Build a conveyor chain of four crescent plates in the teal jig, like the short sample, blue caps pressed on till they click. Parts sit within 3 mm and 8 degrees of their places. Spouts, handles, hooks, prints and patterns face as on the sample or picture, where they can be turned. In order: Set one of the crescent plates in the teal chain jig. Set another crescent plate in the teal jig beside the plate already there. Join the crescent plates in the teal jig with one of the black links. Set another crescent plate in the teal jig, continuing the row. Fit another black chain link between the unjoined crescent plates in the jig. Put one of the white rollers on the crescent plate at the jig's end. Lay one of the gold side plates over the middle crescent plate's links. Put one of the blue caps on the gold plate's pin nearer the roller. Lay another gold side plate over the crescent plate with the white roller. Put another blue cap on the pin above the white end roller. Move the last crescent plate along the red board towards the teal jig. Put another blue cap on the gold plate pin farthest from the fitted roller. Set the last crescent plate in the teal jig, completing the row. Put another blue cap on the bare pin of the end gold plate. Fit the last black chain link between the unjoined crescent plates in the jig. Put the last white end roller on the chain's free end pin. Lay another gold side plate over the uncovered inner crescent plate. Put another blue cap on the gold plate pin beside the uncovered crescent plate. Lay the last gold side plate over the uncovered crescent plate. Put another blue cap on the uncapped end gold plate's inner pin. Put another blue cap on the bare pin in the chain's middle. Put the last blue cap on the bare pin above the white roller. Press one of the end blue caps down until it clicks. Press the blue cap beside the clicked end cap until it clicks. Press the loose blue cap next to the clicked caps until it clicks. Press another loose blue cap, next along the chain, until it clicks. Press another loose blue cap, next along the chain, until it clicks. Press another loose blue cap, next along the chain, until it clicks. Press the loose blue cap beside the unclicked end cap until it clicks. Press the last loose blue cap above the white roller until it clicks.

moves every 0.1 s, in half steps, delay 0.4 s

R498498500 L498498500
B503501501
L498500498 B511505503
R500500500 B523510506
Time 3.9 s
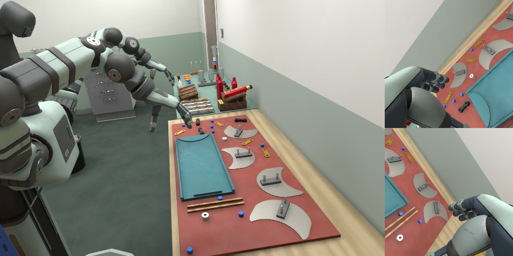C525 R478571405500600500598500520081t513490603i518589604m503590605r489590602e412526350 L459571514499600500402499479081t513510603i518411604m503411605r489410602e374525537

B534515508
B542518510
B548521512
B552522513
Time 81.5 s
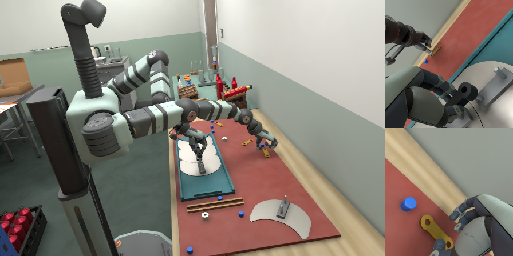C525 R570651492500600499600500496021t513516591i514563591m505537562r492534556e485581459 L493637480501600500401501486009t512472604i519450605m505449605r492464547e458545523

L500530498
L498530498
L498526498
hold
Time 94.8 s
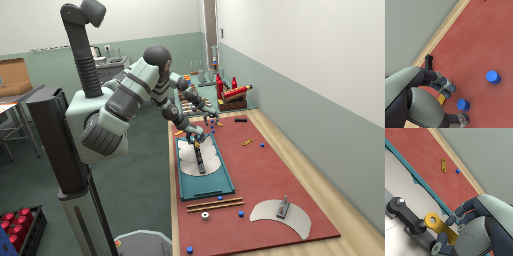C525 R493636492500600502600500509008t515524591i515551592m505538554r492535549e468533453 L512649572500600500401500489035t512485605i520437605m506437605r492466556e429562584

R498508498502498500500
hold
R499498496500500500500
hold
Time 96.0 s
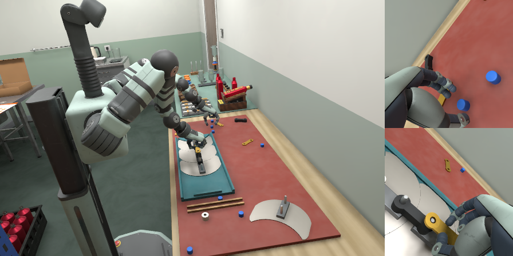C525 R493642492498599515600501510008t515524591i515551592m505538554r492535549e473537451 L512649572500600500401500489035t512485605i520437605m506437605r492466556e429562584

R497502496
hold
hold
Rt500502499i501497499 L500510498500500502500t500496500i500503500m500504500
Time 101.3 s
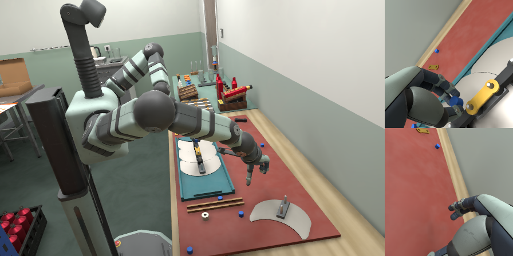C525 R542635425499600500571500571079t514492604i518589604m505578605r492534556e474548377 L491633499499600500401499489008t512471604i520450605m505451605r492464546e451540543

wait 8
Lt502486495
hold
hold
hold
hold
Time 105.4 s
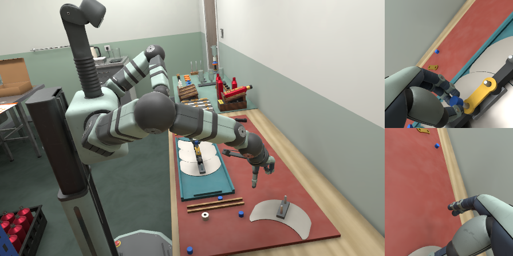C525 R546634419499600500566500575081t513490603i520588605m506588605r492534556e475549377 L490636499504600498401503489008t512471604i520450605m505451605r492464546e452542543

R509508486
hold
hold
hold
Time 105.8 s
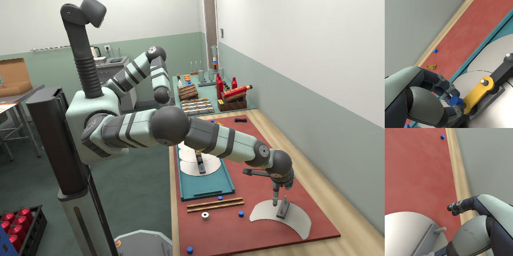C525 R556640405499600500554501584081t513490603i520587605m506589605r492534556e481559380 L490638499504600498401503489008t512471604i520450605m505451605r492464546e453543543

L498504500t503486496i498509497m500507497
L500510500498500498500
L498514500
L498512500
L498508498t500487496m500505498
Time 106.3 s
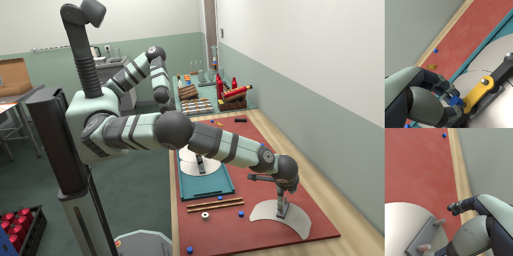C525 R558641403499600500552500585081t513490603i520587605m506589605r492534556e482562381 L490638499504600498401503489008t512471604i520450605m505451605r492464546e453543543

R496498501 L498504498t500489496i498508497m500504498
Lt500490497i498507498
Li498506498m500503498
Lm500504498
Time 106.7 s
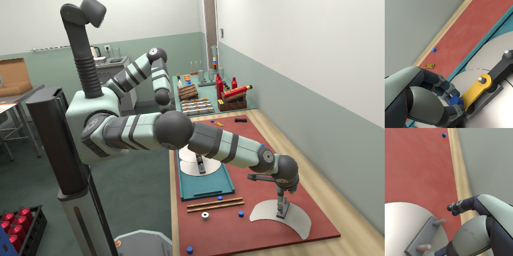C525 R558641403499600500553500585081t513490603i520587605m506589605r492534556e482562381 L490640499504600497401504489008t513472604i520450605m505451605r492464546e454545543

Lt502489496
R498502502 Lt501491497i499505498m500503498
R498520502 Lt500497499i500502499m500501499
R498538502 Lt500501500i501500500m500499500
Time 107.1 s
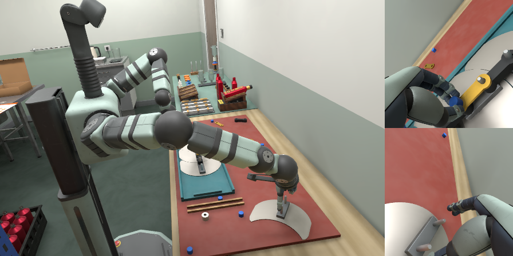C525 R558641403500600500553500585081t513490603i520587605m506589605r492534556e482562380 L491640499505600497401504489009t512472604i519450605m505451605r492464546e454545542

R498544500 Li500499500
R498538500 Lt500501500m500499500
R496526503 Lt500501500i499499500m500499500
R496514503 L496498501t500503500i500497500m500497500
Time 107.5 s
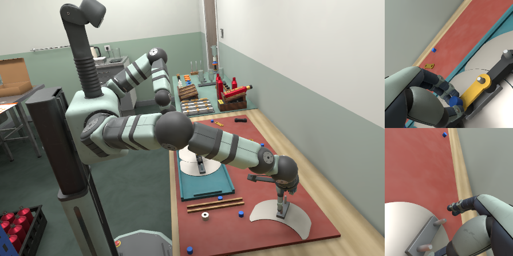C525 R558643403500600500553500585081t513490603i520587605m506589605r492534556e483563381 L491641499505600497401504489010t512472604i519449605m505450604r492464546e454546542

L496496501t501507500i500493500m500492500r500501503
L498492502t501507500i501493500m500491500r500502505
L498484502502500502500m500494501r500502506
L498476500503500504500t500502500r500501505
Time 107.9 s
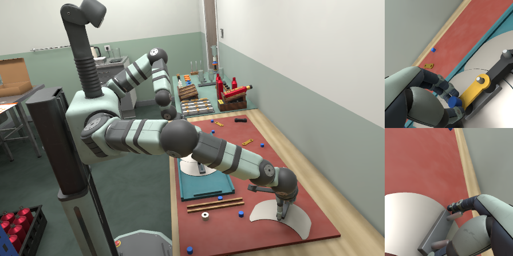C525 R558652403499600500553501585081t513490603i520587605m506589605r492534556e485568382 L491641499504600497401504489013t512474604i519448605m505449604r492464546e455546542

L498472498505500505500r500500504
L498476500505500507500
L498486500503500505500
L498494500
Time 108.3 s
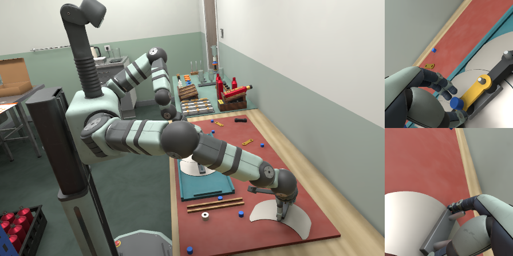C525 R558652403500600500553501585081t513490603i520587605m506589605r492534556e485569382 L490639499504600497401503489027t512481604i520441605m505440605r492466551e454544542

hold
hold
Rt500507501i500497500m500497500
R496498501500502500500t500508501i500494500m500493500
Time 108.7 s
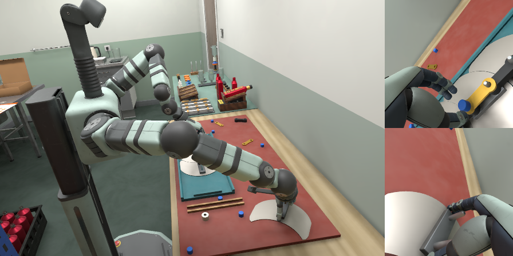C525 R558652403500600500553500585081t513490603i520587605m506589605r492534556e485569382 L490635499500600500401500489029t512481604i520440605m505440605r492466555e452541542

Rt500507501i500492500m500490500
R498498500500500500500t500505500i501504499m500499500
Rt500509501i500502500m500496500r500500499
Ri500500501r500500498
Rt499509501i500495501m500493501
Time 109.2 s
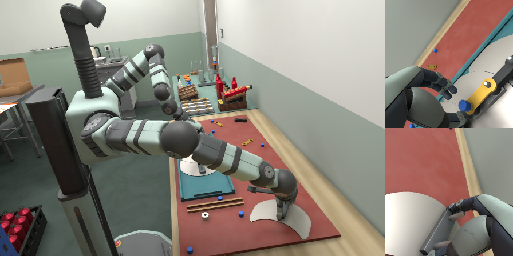C525 R558652403500600500553500585075t513496604i519582606m505585605r492534556e485569382 L490635499499600500401499489029t512481604i520440605m505440605r492466555e452541542

Rt500510501m500491501r500500498
R496494501t500511501i500496501m499490501
R496474501t500513501r500501498
R496450501t500514501i500496501m500489500
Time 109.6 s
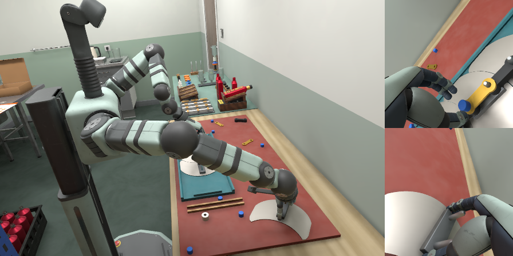C525 R558652402499600500553500585074t513499605i520584606m506586605r492534554e485569382 L490635499499600500401499489029t512481604i520440605m505440605r492466555e452541542

R496424503t500514501i499493501m500494500
R494418501t500511499i500494500m500495499 L496498503
R496428503t500511498i500494499m500495499
R498454500498500500500t499490499i501500498m500500499r500499501
R498480500m500503501r500499504
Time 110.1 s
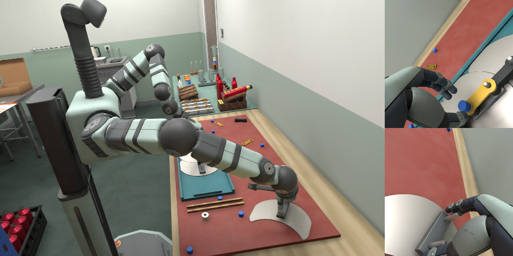C525 R558648402500600500553500585061t513506605i520581607m505578606r492535552e484565381 L491635499499600500401499489029t512481604i520440605m505440605r492466555e452541542

Ri500503499m500503501
hold
B500501500
B502507502
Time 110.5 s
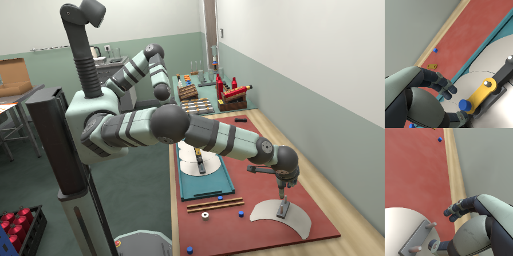C525 R558634403500600500553500585046t513515605i520573606m505573605r492535552e481557381 L490635499499600500401499489029t512481604i520440605m505440605r492466555e452541542

B505517505
B508528508
B511538511
B513547514
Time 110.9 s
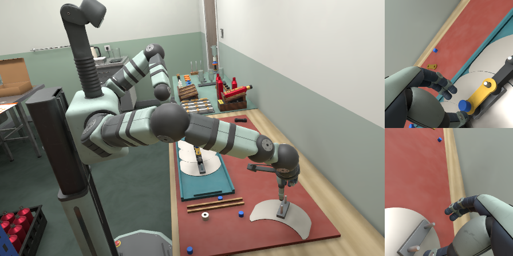C525 R558634403499600499553501585061t512503605i520576605m505576606r492534555e481557381 L491635499499600500401499489029t512481604i520440605m505440605r492466555e452541542

B515555517
B516560518
B517564519
B517565519
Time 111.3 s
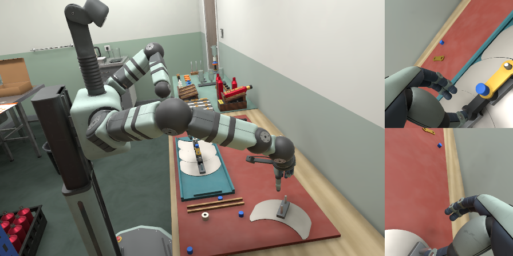C525 R559634413499600500552501586061t512503605i520576605m505576606r492534556e483556394 L490635509499600501401499487029t512481604i520440605m505440605r492466555e450541555

B517565519
B517564519
B517560518
B515555517
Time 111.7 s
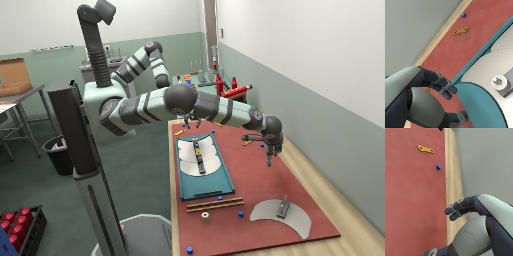C525 R561634452499600499547501588061t512503605i520576605m505576606r492534556e485556425 L486635543499600500402499482029t512481604i520440605m505440605r492466555e444541583

B513548515
B511540512
B509531509
B506520506
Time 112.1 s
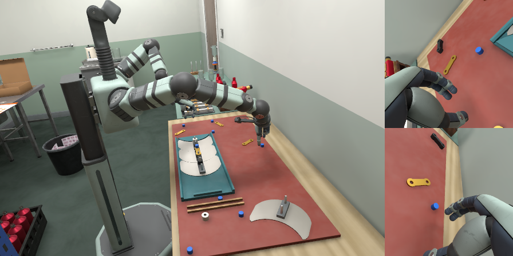C525 R560634486499600499542501591061t512503605i520576605m505576606r492534556e486557458 L481635573499600500403499477029t512481604i520440605m505440605r492466555e437541614

B502509503
hold
hold
hold
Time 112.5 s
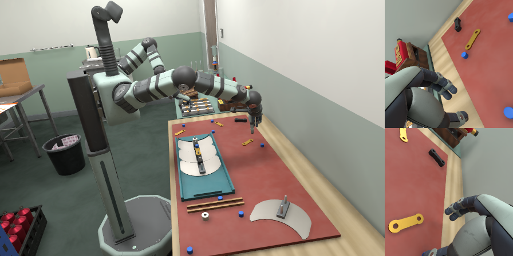C525 R558633515500600499538501592061t512503605i520576605m505576606r492534556e486557480 L476635599499600500404499473029t512481604i520440605m505440605r492466555e431541634

hold
hold
hold
hold
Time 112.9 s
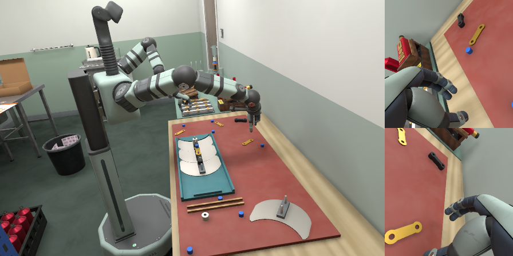C525 R558634517500600499538501593061t512503605i520576605m505576606r492534556e486557483 L475635601499600500404499472029t512481604i520440605m505440605r492466555e430541636

hold
hold
hold
R496494503 L496496503
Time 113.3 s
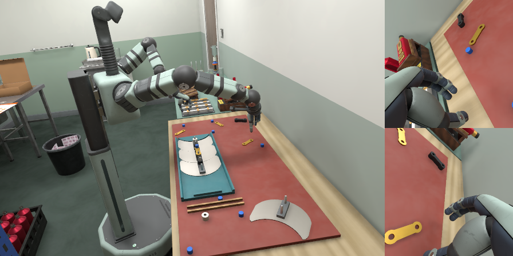C525 R558634518499600499538501593061t512503605i520576605m505576606r492534556e486557483 L476635601499600500404499472029t512481604i520440605m505440605r492466555e430541637

R496484501e503492504 L496486501e500490502
R496470501e503476504 L498470500e502474500
R496456501e503462504 L498456500e500460500
R496446501e501456504 L496446501e496452501
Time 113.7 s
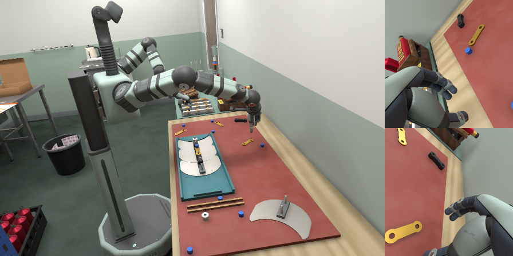C525 R558634518499600499538501593061t512503605i520576605m505576606r492534556e486557483 L476635601499600500404499472029t512481604i520440605m505440605r492466555e430541637

R496446501e501458504 L496448501e496454501
R496454501e503464504 L496458501e500462502
R496462501e505468503 L498464500e504466501
R498460500e505466503 L498462500e504464501
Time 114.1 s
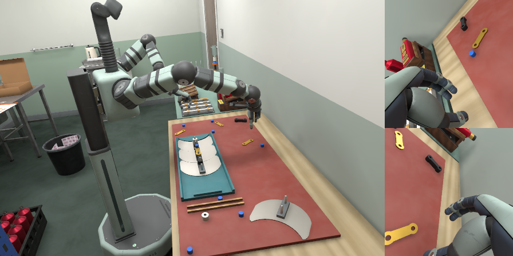C525 R558628518500600499538501593061t512503605i520576605m505576606r492534556e486551483 L476629601499600500404499472029t512481604i520440605m505440605r492466555e429535637

R498458500e503462504 L498458500e502460500
R496462501e505466503 L496464501e506466499
R494476501e505478503 L496478501e508478500
R496492501
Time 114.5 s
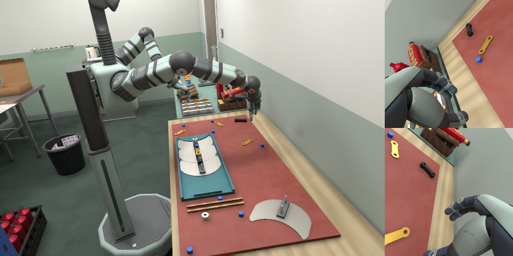C525 R558619518499600499538501593061t512503605i520576605m505576606r492534556e486542483 L475621601499600500404499472029t512481604i520440605m505440605r492466555e429526637

hold
hold
hold
hold
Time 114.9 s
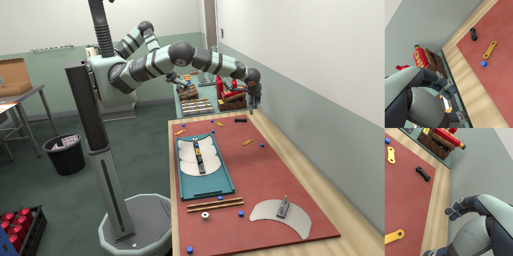C525 R558611518500600499538501593061t512503605i520576605m505576606r492534556e486534483 L475612601499600500404499472029t512481604i520440605m505440605r492466555e430518637

B499497501
B494487505
B489473511
B484461516
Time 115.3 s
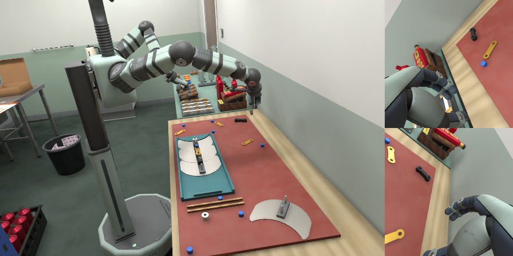C525 R558611518499600499538501593061t512503605i520576605m505576606r492534556e486534483 L476613601499600500404499472029t512481604i520440605m505440605r492466555e430518637

B481453518
B479451519
B481455518
B484463515
